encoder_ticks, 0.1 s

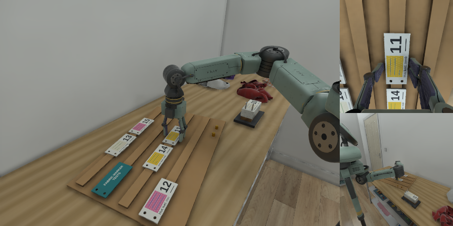R joints 49 103 -93 107 -79 84 129, 705 36 33, 0 0 -100, -95 -31 0, 63. Torso joints 619. Base. Camera 296 501 479, 59 -64 -49, -73 -68 0
2611,3216,989,3271,1151,2999,3518,63,619,0,0,2048

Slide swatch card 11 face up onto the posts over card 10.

2612,3215,988,3272,1150,2997,3519,49,619,0,0,2048
